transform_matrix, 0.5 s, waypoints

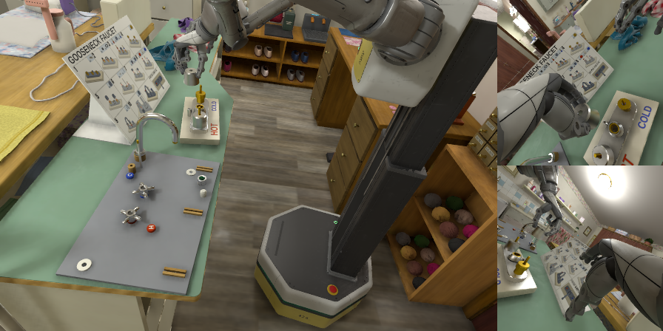R 699 -210 1031, 27 55 -79, 35 70 62, 104, tips 9 -10 133, 25 112 135, 6 113 135, -11 113 131. L 630 61 1043, -1 1 -100, -98 21 1, 39, tips 14 -22 134, 26 -76 135, 7 -77 136, -11 -47 60. Base. Camera 266 935 1479, 11 -75 -66, -96 -25 12
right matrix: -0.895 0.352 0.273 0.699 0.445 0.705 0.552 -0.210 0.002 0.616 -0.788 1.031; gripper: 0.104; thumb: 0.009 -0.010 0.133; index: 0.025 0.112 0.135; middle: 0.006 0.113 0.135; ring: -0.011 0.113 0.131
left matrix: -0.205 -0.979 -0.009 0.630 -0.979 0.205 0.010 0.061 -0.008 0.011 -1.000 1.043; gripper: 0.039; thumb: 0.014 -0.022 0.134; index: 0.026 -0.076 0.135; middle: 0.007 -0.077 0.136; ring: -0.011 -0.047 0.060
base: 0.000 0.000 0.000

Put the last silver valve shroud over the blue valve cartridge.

right middle: 0.007 0.113 0.135
left matrix: -0.440 -0.898 -0.002 0.633 -0.898 0.440 0.001 -0.032 0.000 0.002 -1.000 0.979; gripper: 0.024; thumb: 0.015 -0.037 0.131; index: 0.025 -0.070 0.134; middle: 0.007 -0.069 0.133
